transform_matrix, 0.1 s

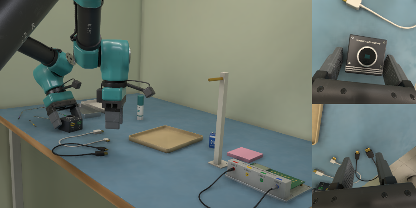R 665 -59 897, -1 0 -100, -91 -42 1, 45. L 784 218 827, -10 -55 -83, -98 19 0, 78. Camera -148 -612 1173, 87 45 -22, 47 -88 4
right matrix: 0.424 -0.905 -0.007 0.665 -0.905 -0.424 -0.005 -0.059 0.001 0.008 -1.000 0.897; gripper: 0.045
left matrix: -0.156 -0.983 -0.101 0.784 -0.811 0.186 -0.555 0.218 0.564 -0.004 -0.826 0.827; gripper: 0.078

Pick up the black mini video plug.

right matrix: 0.283 -0.959 -0.004 0.670 -0.959 -0.283 -0.002 -0.033 0.000 0.004 -1.000 0.877; gripper: 0.039
left matrix: -0.137 -0.983 -0.120 0.784 -0.717 0.182 -0.673 0.217 0.683 -0.006 -0.730 0.827
